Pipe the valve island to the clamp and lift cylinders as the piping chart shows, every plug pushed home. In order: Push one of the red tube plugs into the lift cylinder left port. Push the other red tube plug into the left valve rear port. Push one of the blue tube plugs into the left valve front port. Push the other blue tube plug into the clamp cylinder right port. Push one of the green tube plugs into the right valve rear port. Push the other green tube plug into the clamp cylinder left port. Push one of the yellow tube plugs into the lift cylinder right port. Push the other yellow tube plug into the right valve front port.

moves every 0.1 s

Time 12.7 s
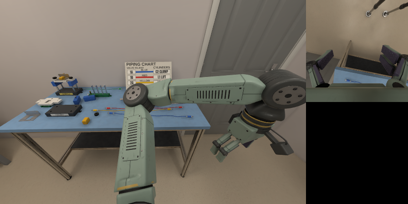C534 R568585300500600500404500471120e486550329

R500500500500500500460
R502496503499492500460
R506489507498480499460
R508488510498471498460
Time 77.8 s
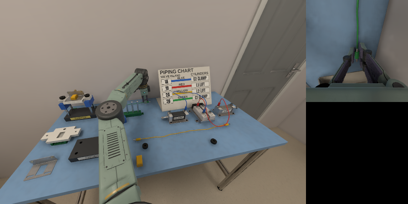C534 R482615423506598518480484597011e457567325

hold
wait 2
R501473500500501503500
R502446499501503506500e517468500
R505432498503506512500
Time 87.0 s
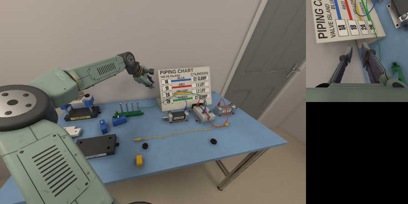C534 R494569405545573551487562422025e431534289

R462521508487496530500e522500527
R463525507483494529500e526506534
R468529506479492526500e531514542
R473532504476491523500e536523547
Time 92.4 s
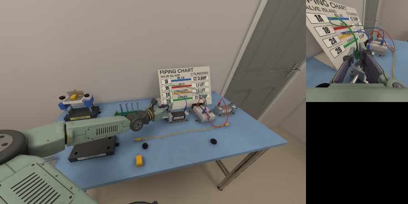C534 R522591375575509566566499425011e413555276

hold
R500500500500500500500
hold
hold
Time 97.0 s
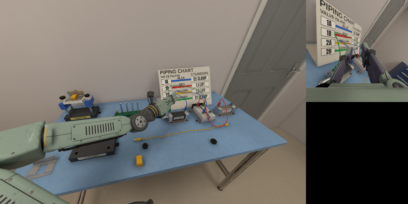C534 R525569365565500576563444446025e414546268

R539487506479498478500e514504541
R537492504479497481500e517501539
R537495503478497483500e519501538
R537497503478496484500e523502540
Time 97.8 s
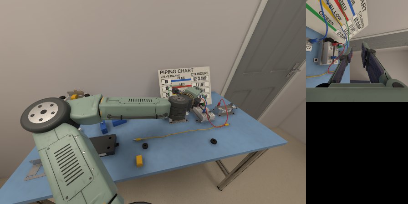C534 R558564368559521578527404505025e433549303

R540502500473493492500e543507540
R541504499472492494500e548499535
R543504498470492495500e555500534
R545506496469491497500e560503532
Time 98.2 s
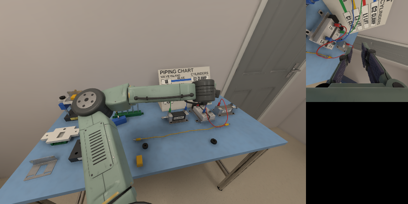C534 R575565368554546570514413547025e453550319

R544508496469490498500e562501526
R544510495468489499500e563496519
R542510495469489500500e562496513
R542512494469489500500e562500509
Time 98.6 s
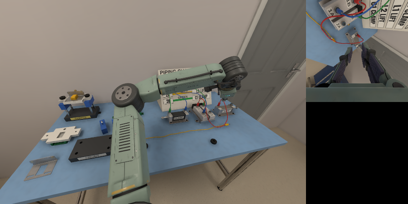C534 R594569366546574549502444583025e480550328

R539514494470489501500e559504505
R538517494471489502500e560508502
R540522494472489503500e563511498
R542533495476489507500e569512492
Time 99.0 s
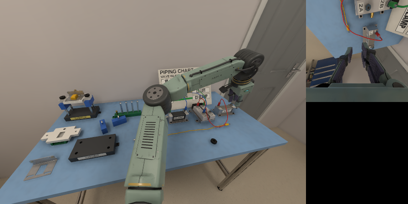C534 R611576364538591519489484598025e506552329

R539543496483491510500
R530554497490494508500
R516559501495497505500
R500546503499498504500e504519504
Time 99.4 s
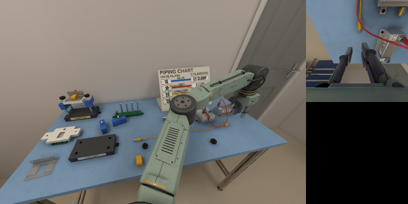C534 R623598362526597504481501598025e527562326

R490528502499499506500e498509502
R480513500499500507500e495501504
R474507498499501508500e490498505
R472503498499500508500e488492504
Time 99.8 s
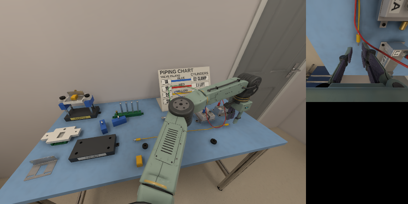C534 R618606362517598503480501598025e524564327

R476500497499500508500e490492501
R485499498499500505500e496495501
hold
hold
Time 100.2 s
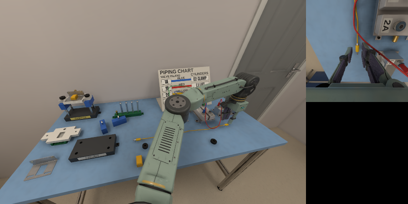C534 R610606361509600501480500598025e522562328

hold
hold
R500508501500501500492
R500516501501502500500
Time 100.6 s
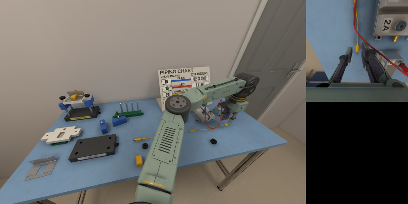C534 R610607361509600501481500598025e522562328

R499520501
R500518501500501500500
R500514501
R500509500
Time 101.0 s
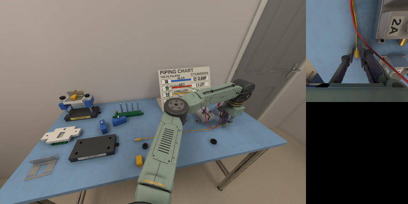C534 R610615362508600502482500598017e521566329

hold
R500502500
R500501500500500500482
hold
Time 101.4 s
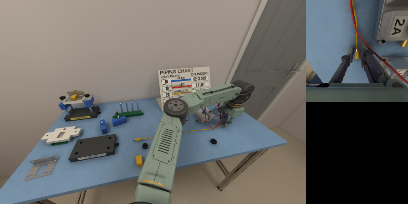C534 R610616362508600502482500598017e521567329

hold
hold
hold
hold
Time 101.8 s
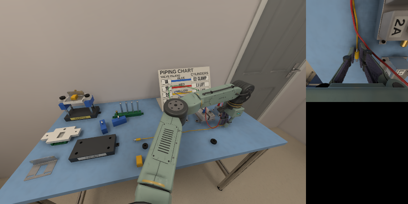C534 R610616362508600502482500598011e521567329

hold
hold
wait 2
R513487480501504499500e504489496
R525473463503508498500
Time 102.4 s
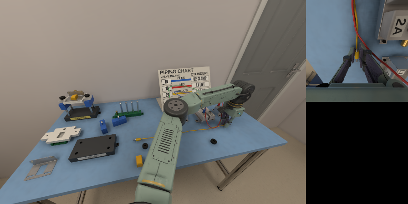C534 R611614359509600501484500599011e521565328

R526465466510516498500
R519468482515522497500
R513472496519524497500
R511474502522524498500e493479497
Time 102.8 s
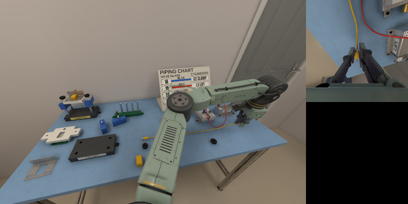C534 R620601350515597518512480597011e523557326

R512474506524523500500e494478495
R513474508524521501500e497481494
R515475511525521502500e499489496
R515477513525520503500e500497499
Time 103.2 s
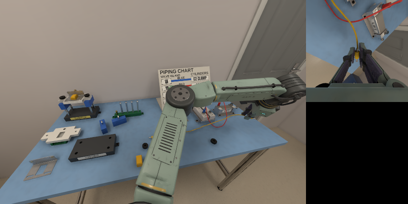C534 R625591353523588542538452579011e521550324

R514480516526519505500e502503501
R514483519527518507500e504503500
R513486521527516509500e504501499
R511487525527514511500e506506500
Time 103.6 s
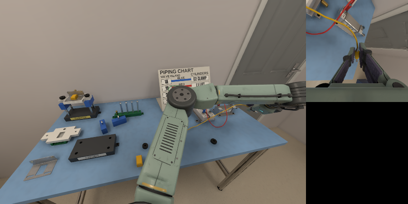C534 R631582361531568567563433539011e523550324

R510488529528512513500e508505499
R509492531527509515500e509499496
R509493532527508517500e512497494
R508496533527506519500e513508497
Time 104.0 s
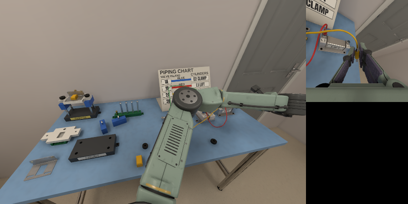C534 R636578374530544584581442502011e527551323

R506502534526504521500e516513497
R504507533525502522500
R504510532524500523500
R503515529520497523500
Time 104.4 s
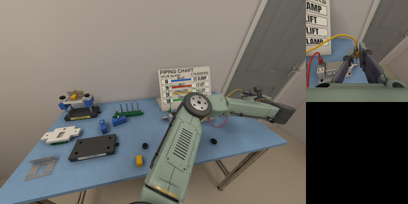C534 R638580388523520595595474483011e535556320

R503527527515494521500
R503534523509493516500
R502525513504496509500
hold
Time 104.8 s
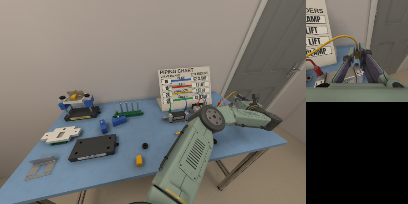C534 R639591397512509599599500488011e546566316

R499501500500499500500
hold
hold
hold
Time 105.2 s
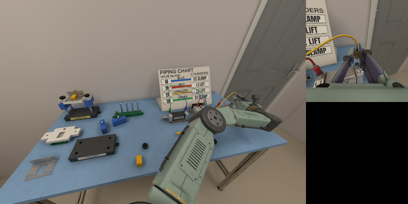C534 R639591397511509599599500489011e546567316

hold
R500504501
R500508502
R501509502
R501508501
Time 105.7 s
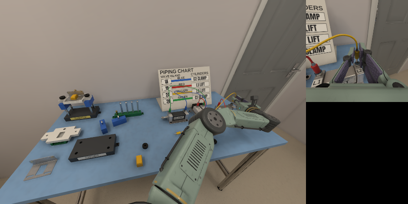C534 R639594397511509599599500489011e547568316

R500507500
R499506500
hold
hold
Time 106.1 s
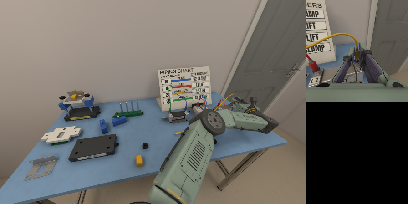C534 R640595397511509599599500489011e547570316

hold
R500507501e501499498
R500511501
R500513501
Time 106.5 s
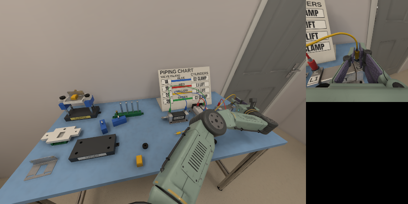C534 R640597397511508599599500489011e548570316

R499514501
R500514501
hold
R500506501
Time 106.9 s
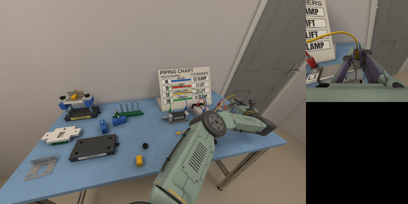C534 R640598397511507599599499489011e548571316

R500503501
R500500501
R499499501
hold
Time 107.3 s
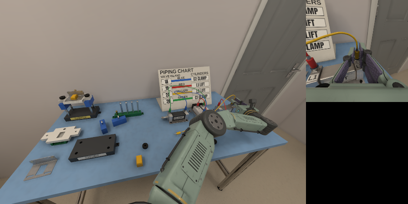C534 R640598397511509599599500489011e548570316

hold
R500499501500500500514
hold
hold
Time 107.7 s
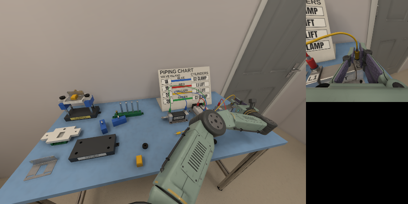C534 R639598397511509599599500489015e548570316

R500500500
hold
hold
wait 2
R497496473499504501500
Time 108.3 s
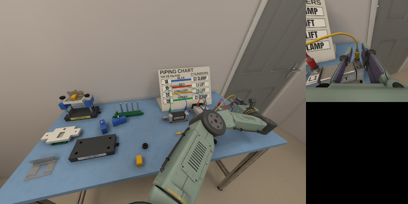C534 R639598397511509599599500489025e547570316

R495491447498508502500
R495484439496514506500e466458511
R494483445493519511500e459461512
R485479450490519518500e450472516
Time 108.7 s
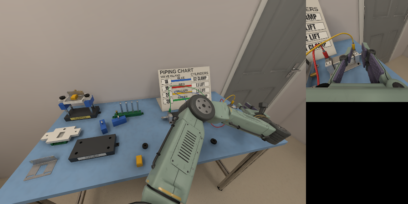C534 R637592375529517594595507469025e533555321

R474474456490515522500e450490518
R464469462491512524500e452495516
R455470469492509524500e456498512
R446475473492508526500e458500510
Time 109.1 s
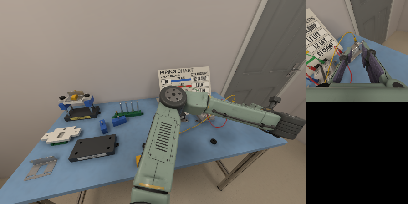C534 R623581358537540584581530450025e513552327

R440482476490508527500e459495505
R434488480488508528500e456488501
R431494484486507528500e456485497
R431499488484507526500e457489496
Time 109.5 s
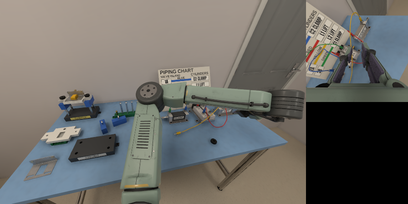C534 R597575349526564572559548435025e494548328

R430503491482507524500e457495496
R432508494480506521500e457496494
R432515496478504518500e458502494
R436522498476502515500e461512496
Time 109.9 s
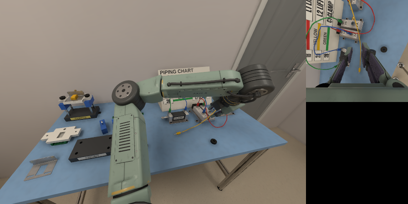C534 R568579346510586550538543418025e475547326

R438528500473501513500e464521498
R448533501470499510500e471515496
R456539501468497508500e478517498
R465547503476496506500e482525501
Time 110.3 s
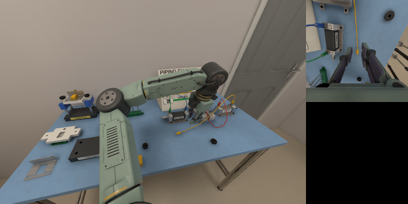C534 R546592346496599511535512407025e462554325

R470552504484496504500e481531501
R481536502
R493513500498499501500
hold
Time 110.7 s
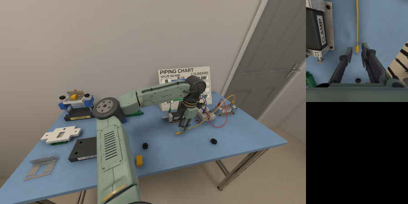C534 R538606347493600496538499407025e457563325

hold
R501508500500502501492
R501515500501505501500
R501518500
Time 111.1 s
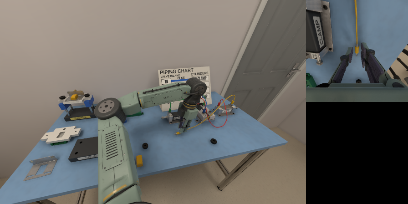C534 R538609347491600497535500406019e458565325

R500517500
R500514499
R500510500
R500505500
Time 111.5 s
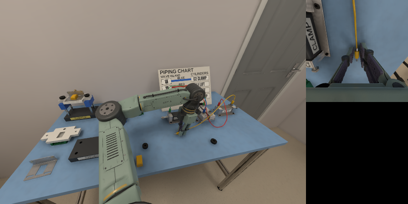C534 R538615347491600497534501406017e457568326

hold
R500501500500500500482
hold
hold
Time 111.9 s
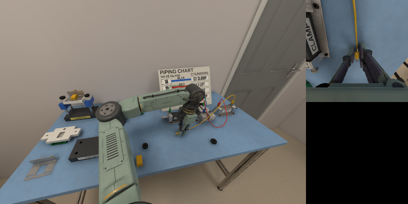C534 R538615347492600497534500406012e457568326

hold
hold
hold
hold
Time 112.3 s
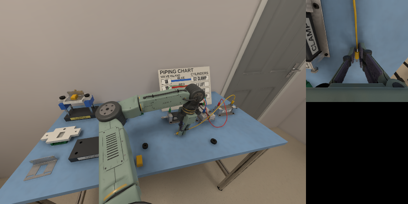C534 R538615347491600497534500406011e457568326

hold
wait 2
R504479501506500499500e500483497
R508458501513500498500e501468494
R511454502522498499500
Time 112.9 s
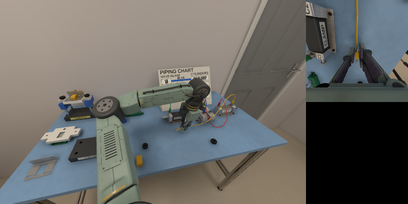C534 R540604347493599510534512407011e457562325

R514464504528494499500
R518470507530490497500
R522469509530488494500
R525470510528486491500
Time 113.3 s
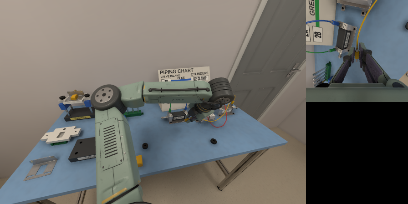C534 R548591350493586550549546426011e461549322

R527472511527485488500
R525477512525484486500e524479498
R524481512523484485500
R524483513522484483500
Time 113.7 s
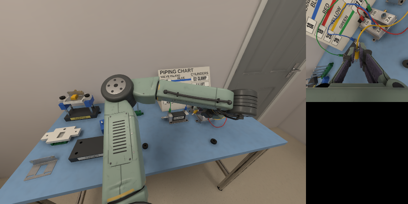C534 R559582355493565575573555459011e472540322

R525485515522484482500
R525487516522484481500
R525490515521484480500
R527492516520484480500
